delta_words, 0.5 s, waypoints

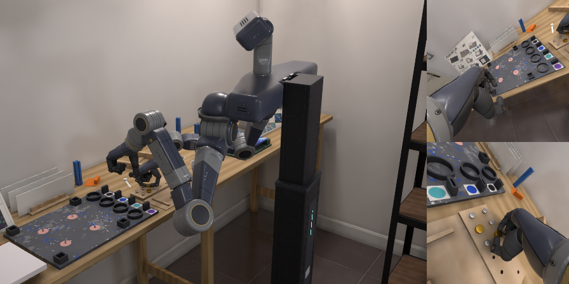R -272 923 1837, 0 100 0, -99 0 11, 6, tips 18 31 106, 18 61 108, 7 43 73, -10 40 65, -21 40 58. L -276 661 1388, 0 100 0, 88 0 -48, 15, tips 17 -26 107, 17 -68 108, 6 -44 74, -10 -40 66, -21 -39 60. Base. Camera 934, 0 36 93, 100 0 0

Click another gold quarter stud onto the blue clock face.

R right 1 up 36 away 1 ccw 1 close 6t500505498i501493497m500500494r500500494l500500495 L away 1 tipaway 0 open 1t500500500m500500499r500500500l500500500 B500500500
